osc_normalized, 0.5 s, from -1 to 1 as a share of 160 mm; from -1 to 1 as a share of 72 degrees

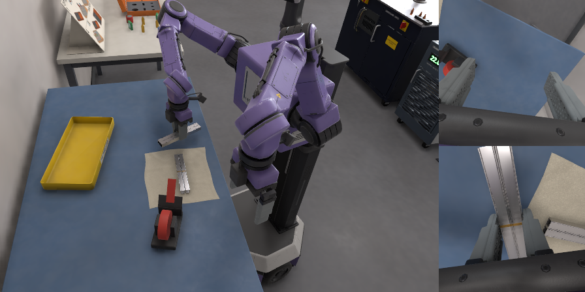R 395 -84 56, 0 -1 -100, -18 98 -1, 30. L 441 421 282, 0 0 -100, 0 100 0, 94. Base. Camera 727 767 844, -37 -63 -68, -88 47 5

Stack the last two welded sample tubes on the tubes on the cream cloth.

[0.224, 0.578, 0.058, -0.002, -0.001, 0.511, 0.99, 0.000, 0.000, 0.000, 0.000, 0.000, 0.000, -1.00, 0.000, 0.000, 0.000]
